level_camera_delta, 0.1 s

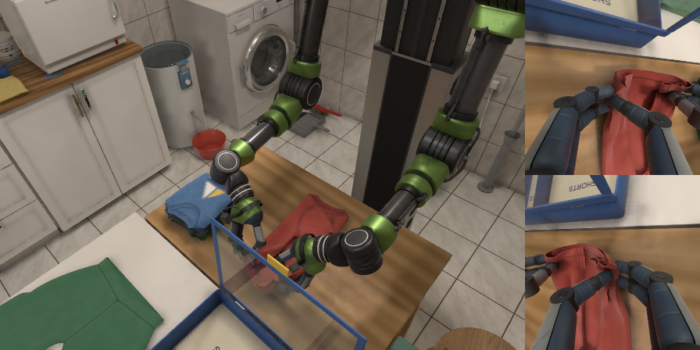R -84 845 570, -3 82 -56, -82 30 49, 0, tips 0 -7 141, 12 9 144, -12 9 144. L 4 846 489, -55 83 -11, -59 -30 75, 0, tips 0 3 140, 12 -7 144, -12 -7 144. Base. Camera 909, -4 70 71, 100 5 0

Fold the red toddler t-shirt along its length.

R504488506481495507500t500520489i500482491m500483492 L506488505492504518500t500483489i500517491m500518491 B500500500
